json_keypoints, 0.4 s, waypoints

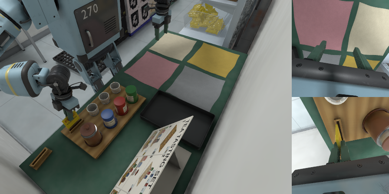R 249 -423 97, 2 -25 -97, 100 6 0, 5. L 304 218 186, 1 1 -100, 1 100 1, 74. Base. Camera 777 -524 729, -40 48 -78, 80 60 -4
{"right": {"points": [246.7, -393.1, 213.6, 236.3, -424.1, 97.4, 261.6, -422.7, 97.5]}, "left": {"points": [303.2, 217.0, 305.9, 304.4, 264.7, 186.2, 303.7, 170.6, 185.7]}, "base": [0.0, 0.0, 0.000]}

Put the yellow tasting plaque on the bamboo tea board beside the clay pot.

{"right": {"points": [249.3, -390.7, 210.1, 238.6, -421.6, 93.9, 263.7, -420.5, 94.0]}, "left": {"points": [303.3, 217.2, 305.7, 304.4, 264.9, 186.0, 303.8, 170.8, 185.5]}, "base": [0.0, -0.2, 0.000]}
